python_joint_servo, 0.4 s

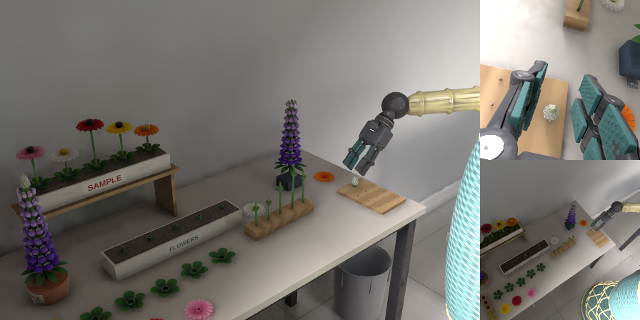R joints 92 100 83 130 117 51 -45, 524 -390 94, 32 63 -71, 89 -45 0, 40. Torso joints 494. Camera 155 1092 863, 42 -79 -45, -89 -46 -2
arm.servo_j([1.614, 1.746, 1.453, 2.260, 2.043, 0.893, -0.788])
arm.gripper.move(0.040)
torso.move(0.494)

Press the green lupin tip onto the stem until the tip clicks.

arm.servo_j([1.612, 1.745, 1.446, 2.258, 2.041, 0.887, -0.794])
arm.gripper.move(0.029)
